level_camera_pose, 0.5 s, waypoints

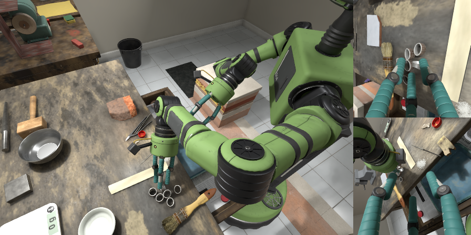R 74 479 386, -66 56 -50, -30 41 86, 56. L -32 564 204, -8 74 -67, -81 34 48, 28. Camera 607, 2 78 63, 100 -3 0
R518620347434556450470541586056 L492641301492574433419534548028

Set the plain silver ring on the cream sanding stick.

L492643299492574433419534548028
